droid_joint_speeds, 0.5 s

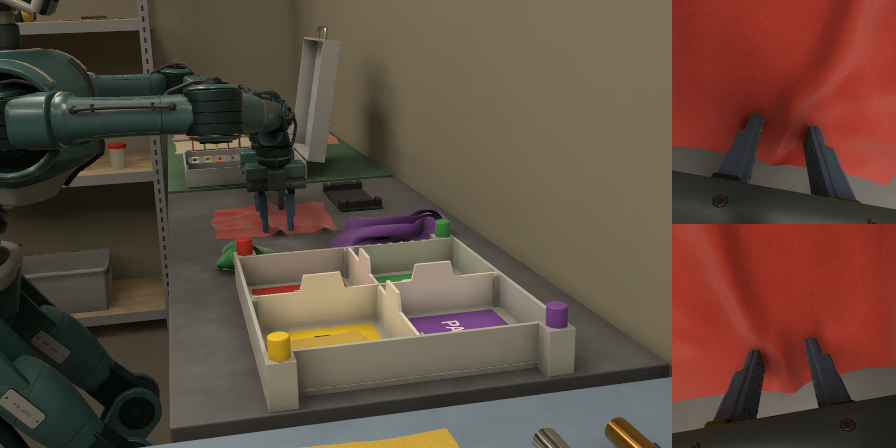R joints 91 13 -99 84 92 -81 -18, 471 -3 13, 0 2 -100, 100 -2 0, 37. L joints 88 40 -95 98 88 -84 -34, 475 175 13, 0 1 -100, -100 2 0, 37. Torso joints 308. Base. Camera 310 -1491 401, 18 95 -25, 98 -19 -4

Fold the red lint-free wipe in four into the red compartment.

[0.00, 0.00, 0.00, 0.00, 0.00, 0.00, -0.01, 0.70, 0.00, 0.00, 0.00, 0.00, 0.00, 0.00, 0.00, 0.70, 0.000, 0.000, 0.000, 0.000]
